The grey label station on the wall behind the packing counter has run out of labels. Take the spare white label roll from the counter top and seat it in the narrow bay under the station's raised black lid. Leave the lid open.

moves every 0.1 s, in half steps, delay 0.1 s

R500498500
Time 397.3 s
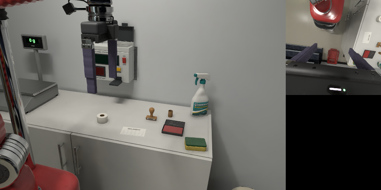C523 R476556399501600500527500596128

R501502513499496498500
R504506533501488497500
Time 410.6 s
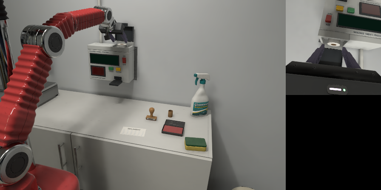C523 R469551585522555581404500526071

R478450423
R482456432
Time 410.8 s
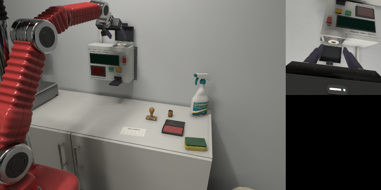C523 R466545576522555580404500526084

R486468448
R489478461
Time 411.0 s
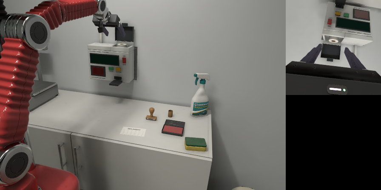C523 R464540569522555580404500526092

R493488477
R498494490
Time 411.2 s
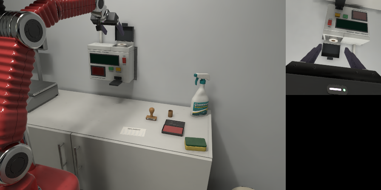C523 R463539565522556580404500526092

hold
hold
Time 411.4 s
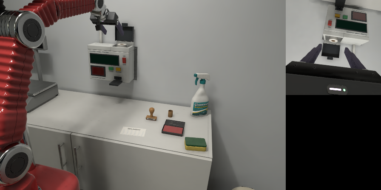C523 R463538565522556580403500526092

hold
hold
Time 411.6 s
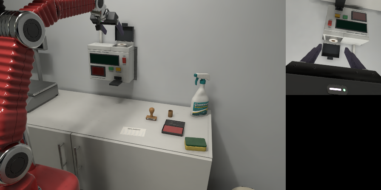C523 R463539565522556580403500526092

hold
hold
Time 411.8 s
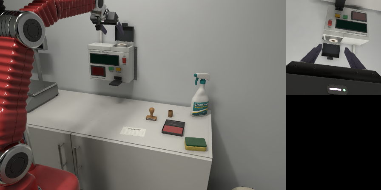C523 R463539565522556580403500526092

hold
hold
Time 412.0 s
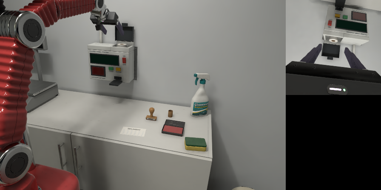C523 R463539565522556580403500526092

hold
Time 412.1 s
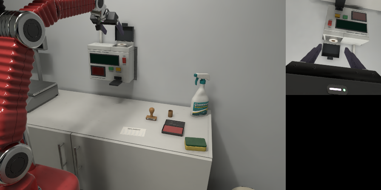C523 R463539565522556580404500526092

hold
hold
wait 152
done
